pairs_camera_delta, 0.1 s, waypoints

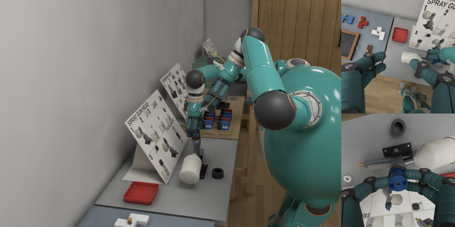R 103 87 1303, 5 93 37, -40 36 -84, 21, tips 0 -21 128, 12 17 130, -12 17 130. L 121 -41 1042, -53 77 36, 9 -38 92, 43, tips 0 31 145, 12 -30 147, -12 -30 147. Base. Camera 739, -5 -93 -37

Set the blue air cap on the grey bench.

R: position x=+0 y=+0 z=+0 rotation rx=+0.2 ry=-0.3 rz=+0.0 grip=-15 thumb thumb_x=+0 thumb_y=+17 thumb_z=-9 index index_x=+0 index_y=-15 index_z=-7 middle middle_x=+0 middle_y=-15 middle_z=-7 | L: position x=+0 y=+0 z=+0 rotation rx=-0.3 ry=+0.7 rz=-0.1 grip=-1 thumb thumb_x=+0 thumb_y=+0 thumb_z=+0 index index_x=+0 index_y=+0 index_z=+0 middle middle_x=+0 middle_y=+0 middle_z=-1 | base forward=+0 left=+0 turn_left=+0.0
